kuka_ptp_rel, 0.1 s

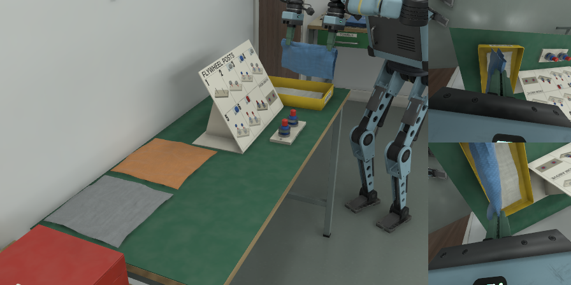R joints 108 39 -84 102 80 -85 -48, 537 -165 211, 23 7 -97, 91 34 24, 2. L joints 109 12 -85 99 -105 99 15, 476 8 211, 24 8 -97, 91 33 25, 2. Torso joints 455. Base. Camera 1809 1257 721, -47 -76 -46, -84 54 -4

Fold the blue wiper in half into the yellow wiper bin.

R: PTP_REL {A1 -0.27, A2 -0.01, A3 0.19, A4 -2.10, A5 0.32, A6 0.60, A7 -3.63}
R: GRIP(3.1)
L: PTP_REL {A1 -0.19, A2 -1.53, A3 -0.05, A4 -2.18, A5 -0.14, A6 -0.03, A7 0.94}
L: GRIP(3.0)
